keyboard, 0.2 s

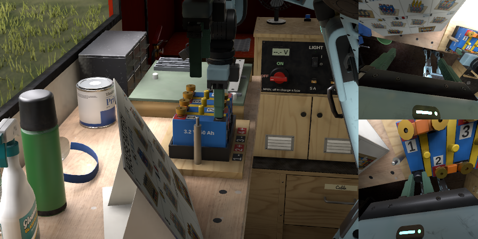R 87 524 1308, 0 100 0, 16 0 99, 21. L 34 325 1060, 0 100 0, 17 0 99, 110. Base. Camera 669, -1 39 92, 100 2 0

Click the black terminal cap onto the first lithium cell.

R> r5 x20
